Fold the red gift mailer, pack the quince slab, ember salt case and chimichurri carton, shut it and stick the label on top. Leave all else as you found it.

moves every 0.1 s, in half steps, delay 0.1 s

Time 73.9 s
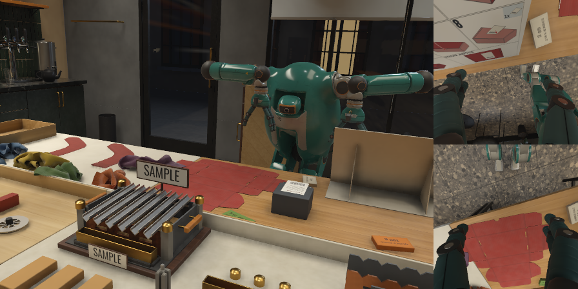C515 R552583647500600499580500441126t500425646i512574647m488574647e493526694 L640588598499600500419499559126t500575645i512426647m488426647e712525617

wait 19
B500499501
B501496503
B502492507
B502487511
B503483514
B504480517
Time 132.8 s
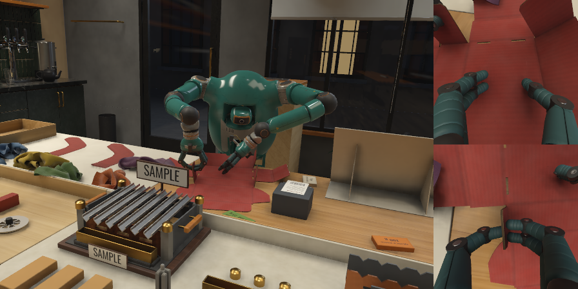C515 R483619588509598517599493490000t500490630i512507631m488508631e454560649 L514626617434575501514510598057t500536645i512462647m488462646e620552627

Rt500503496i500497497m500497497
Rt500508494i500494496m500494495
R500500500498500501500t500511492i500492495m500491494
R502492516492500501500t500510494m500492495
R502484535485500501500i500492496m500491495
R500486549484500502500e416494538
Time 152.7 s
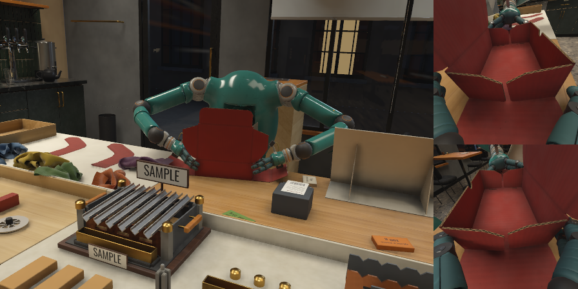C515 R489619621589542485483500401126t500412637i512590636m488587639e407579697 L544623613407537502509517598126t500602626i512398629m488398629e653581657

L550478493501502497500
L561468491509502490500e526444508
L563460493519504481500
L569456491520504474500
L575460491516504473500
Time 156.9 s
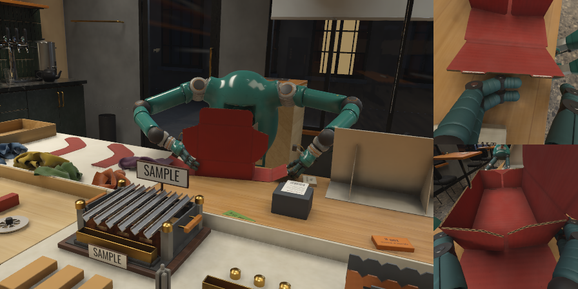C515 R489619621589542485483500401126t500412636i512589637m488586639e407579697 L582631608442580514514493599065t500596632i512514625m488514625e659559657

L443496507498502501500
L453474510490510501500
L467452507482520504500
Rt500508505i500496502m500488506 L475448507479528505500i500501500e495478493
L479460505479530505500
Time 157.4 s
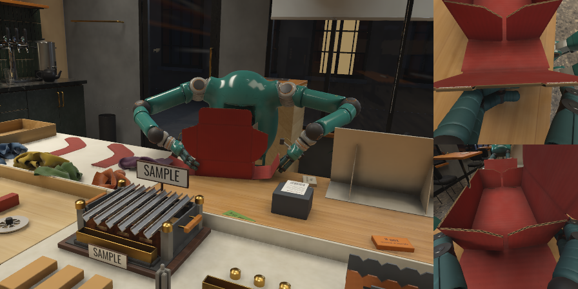C515 R489619621590542485484500401126t500411636i512589637m488586639e407579697 L570624610442580513524502597065t500596632i512514624m488514625e656560653

L486478503486520503500
Ri500497501m500490505 L494494502
L498498501498502501500
L498500501i500499501
Rt500514508i500496503m500487506 L497498503498504501500i500498501
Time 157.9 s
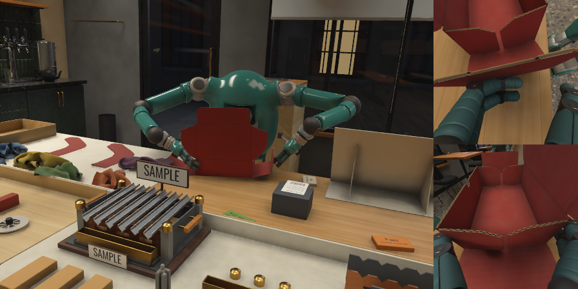C515 R489619621590542486484500401126t500409635i512589636m488586639e407579697 L568620610442580512535511593064t500596632i512515624m488514625e656558653

Rt500522511i500489506m500481508 L484484516486516503500i500497501
Rt500526512i500486507m500478509 L471470527472532504500i500497501
L463468521465540504500
Rm500477509 L459472510466544501500i500499501
L455476505468546499500i500500502
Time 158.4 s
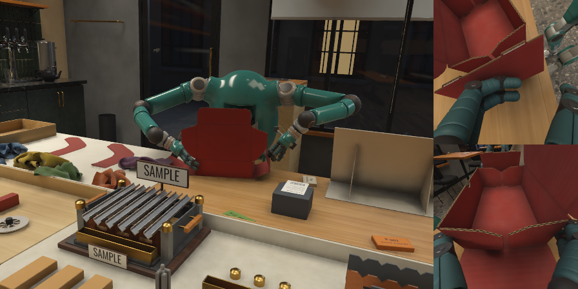C515 R489619621590542486484500401126t500411636i512589636m488586639e407579697 L562614614443581509555530578065t500596632i512513624m488514625e656556653

L455480503467546497500
L452486502466544495500i500501501
L450488503468544494500i500501499m500499501
Rm500475509 L446490504470546494500t500499500e451502458
L446492502471546491500t500498501
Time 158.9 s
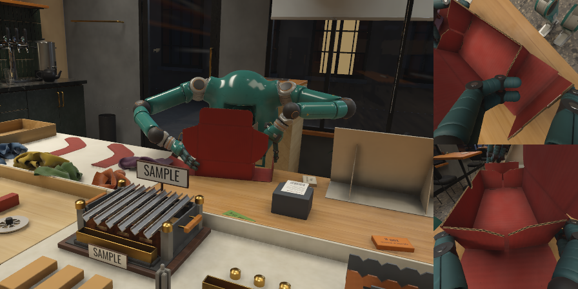C515 R489619621589542485483500401126t500413638i512588637m488586639e407579697 L549610615450586507582544537065t500597632i512514626m488514624e647559644

L446496502473544488500t500496502
L448502501475542483500t500494504
L446514502481534475500t500492505
L446526502484524467500t500491506
L455532503491512469500t500492506
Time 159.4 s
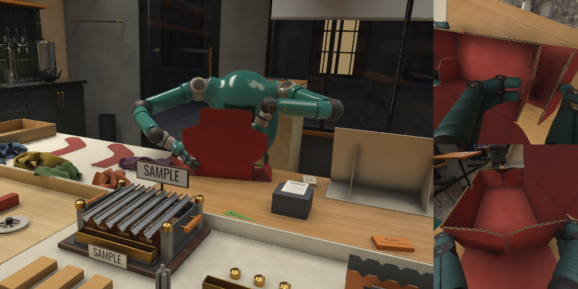C515 R489619621589542484483500402126t500413638i512588637m488586639e407579697 L535611616468595504595532494063t500594633i512514625m488514625e629559632

L468532505496502476500t500495505
L484534503497500480500t500499502
L496534501497500480500t500503499
L508534499498498475500t500508495
Rt500521509m500474510 L518534496495498474500t500511491
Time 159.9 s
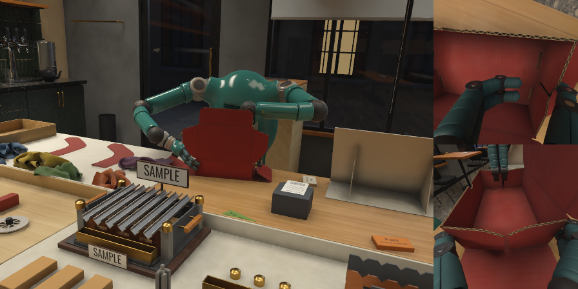C515 R489619621589542484483500401126t500413638i512588637m488586639e407579697 L530620616491600501599509490061t500593636i512514625m488514625e610560625

L516528490486498477500t500510490
L510520486476498481500t500508492
L507514483470498481500t500503496
L506512481470498481500t500496503
L508510480471496483500t500487510e465490497
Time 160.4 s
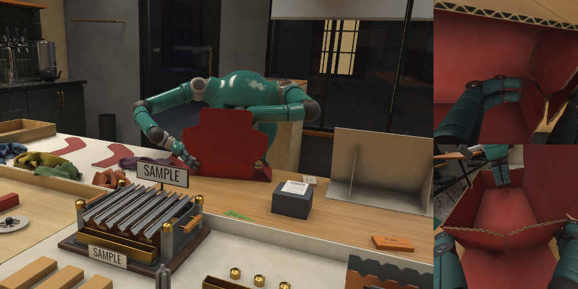C515 R489619621589542484483500401126t500414638i512588637m488586639e407579697 L534626613513598483599486493074t500605624i512514625m488514625e602560624

L508510480471494483500t500483513
L507508478469494483500t500484512
L507508478468492482500t500485510
L507504478470490481500t500488508
L508504480473490482500t500495504e454490501
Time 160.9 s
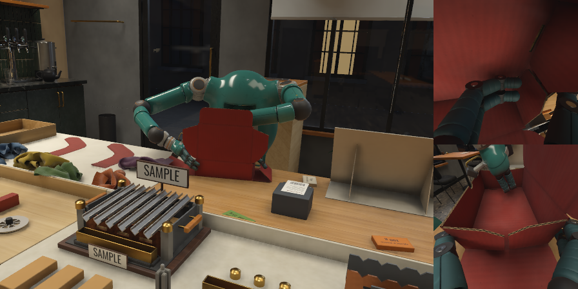C515 R489620621589542484483499401126t500414638i512588637m488586639e407579697 L536627607530586458595469505055t500587638i512514625m488514625e592559623

L512512481472486480500t500505497e446484502
Rt500519509i500486507m500472511 L517518483468484475500t500514490e434490506
L521522486463480473500t500514489e427500511
L521528486460478470500t500513489e418510514
L517534488464482475500e431522514
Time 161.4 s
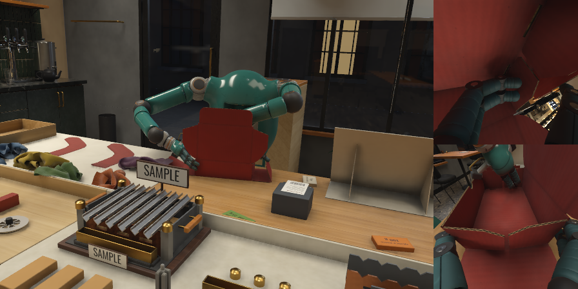C515 R489620621589542484483499401126t500414638i512588637m488587639e407579697 L539623603545575451589459519066t500597631i512514625m488514625e582552624

Lt500502498
Lt500496503
Lt500495505m500501500
Lt500495505m500502499
Lm500502498
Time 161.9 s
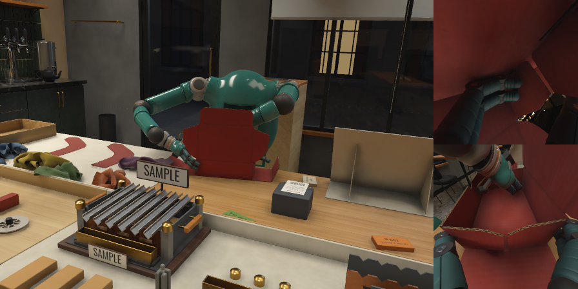C515 R489619621589542485484500401126t500412637i512587637m488586640e407579697 L541627602555562444583454530067t500598630i512514625m488514625e574554625

Lm500503497
R497500499 L502500499
hold
Rt500520509i500488506
Lm500501501
L502500499500500500500m500500502
Rt500510505i500494503m500487506 L500484500m500499503e496480499
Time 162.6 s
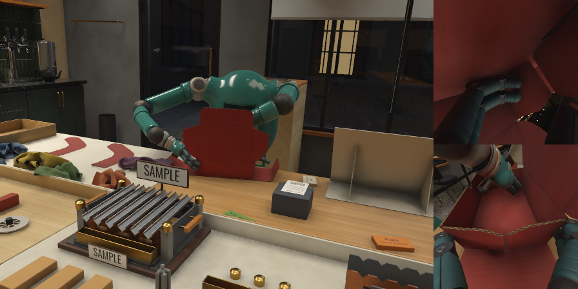C515 R489619621590542485484500401126t500412637i512587638m488585640e407579697 L541627602555561444583454531064t500596632i512514625m488515623e574555626

Rt500500501i500501500m500501500 L495456498e490444501
R498500501t500499499i500502499m500502499 L494428500503502503500m500499501e493408505
Rt500499499i500502499m500502499 L501412508508504506500m500500499e507388508
Rm500500499 L516410528517510513500e551390506
L533420552529516524500m500501499e604408502
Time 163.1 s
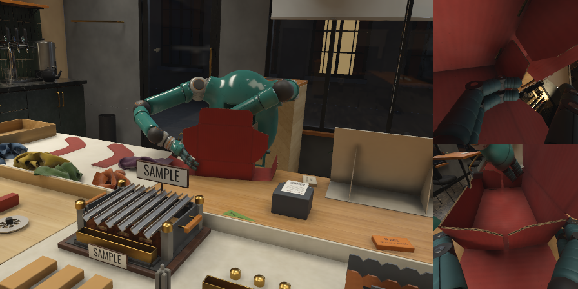C515 R489619620590542485483500401126t500409635i512590636m488588638e407579697 L540613602553564444584454528065t500596633i512514625m488514626e573537627

Ri500498501 L544426565540522528500
L549430568542524530500m500500499
Ri500497501m500498501 L554446551542520534500e665482525
Rt500503501 L560476521540516537500
Rt500503502i500497502 L569502493542512540500
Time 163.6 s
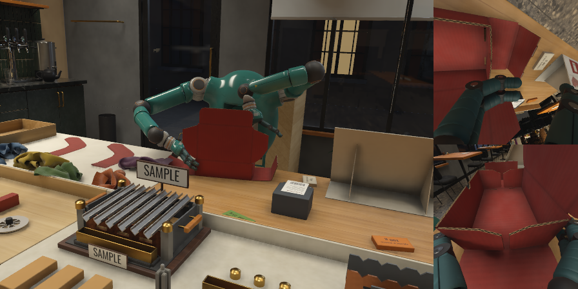C515 R489619621590542485483500401126t500408634i512591635m488589637e407579697 L551595617523589462597474499064t500596632i512514625m488514625e608520630

Ri500497502 L573514479541510543500
Rt500499500i500499501 L575518472539508544500
Rt500502501i500497502m500497502 L574520470538508542500
Rt500504503i500496503m500495503 L559516475528506532500
Rt500504502i500497502m500497502 L530508488514504516500
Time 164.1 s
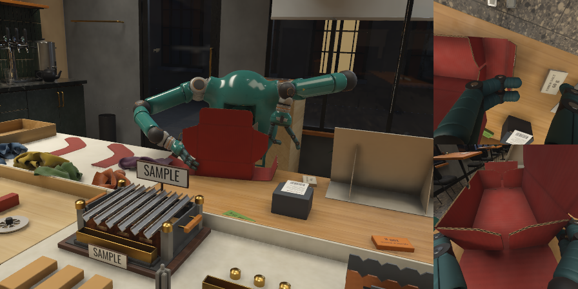C515 R489619621590542485483500401126t500407633i512591635m488589637e407579697 L570598613484599497598516488064t500596633i512514625m488514624e646530646

Ri500497502
Rt500502501i500498501
Rt500501501m500498501
Rt500502502
Rt500503502m500497501
R503500501m500498501
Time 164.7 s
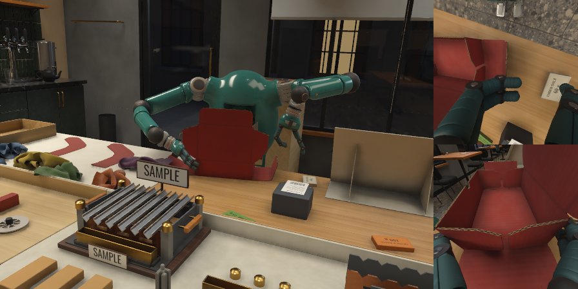C515 R489619621590542485483500401126t500407634i512591635m488588638e407579697 L573599612476597504596524487064t500596633i512514625m488514624e650531649

Rt500503502
Rt500503502
Rt500504502i500497502m500497502
hold
Rt500503502 Lm500500501
Lt500497502i500491509m500491510
Lt500491507i500465524m500464524
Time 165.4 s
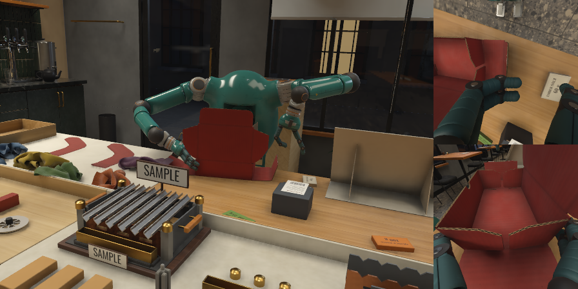C515 R489619621590542485483500401126t500409634i512591635m488588638e407579697 L573599612477597504596524487064t500596633i512514625m488514625e650531649

Lt500484511i500441526m500441525
Lt500483511i500433514m500433514
Lt500487507i500444500m500444500
Li500464494m500465494
Li500482495
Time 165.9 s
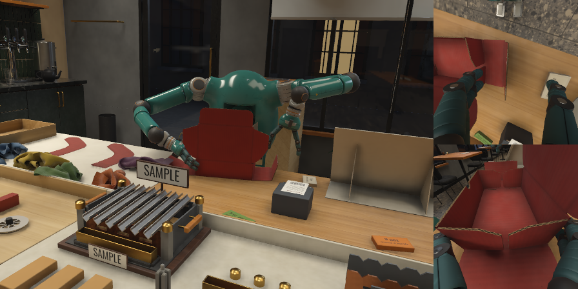C515 R489619621590542485483500401126t500408634i512591635m488588638e407579697 L573599612477597504596524487117t500578645i512444652m488443651e650531649

hold
Lt500496500i500502499m500502499
Ri500498501m500498501 L499510496t500488500i500511500m500512500
L500520494499500503500t500488500i500511500m500512500
Rt500502502 L499524492t500490499i500510499m500511499
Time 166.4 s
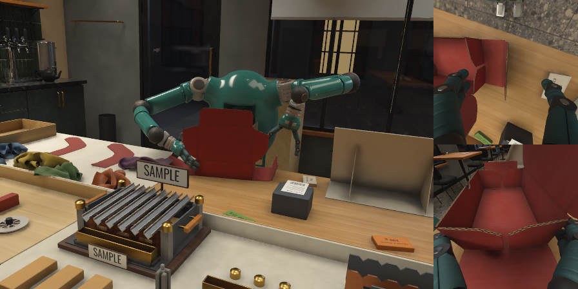C515 R489619621590542485483500401126t500408634i512591635m488588638e407579697 L573600612477597504596524487121t500570646i512432647m488432647e650531649

L498524494501500504500t500493499i500510499m500511499
L496522495t500495500i500511500m500512500
Ri500499501m500499501 L497520497t500495500i500512500m500513500
Rt500502501 L497518499t500494500i500512498m500513495
Rm500499500 L496516499t500492500i500512494m500512491e497498497
